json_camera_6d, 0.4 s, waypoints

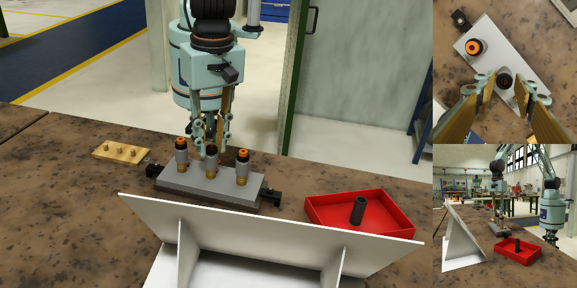R -13 -2 894, -2 84 54, -92 20 -34, 38. Camera 624, 1 -84 -54
{"arm": {"position": [-0.013, -0.002, 0.894], "rotation": [0.393, 0.502, -0.770, -0.919, 0.200, -0.339], "gripper": 0.038}}

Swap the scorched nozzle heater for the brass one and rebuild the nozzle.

{"arm": {"position": [-0.013, -0.002, 0.895], "rotation": [0.700, 0.395, -0.595, -0.714, 0.369, -0.596], "gripper": 0.038}}
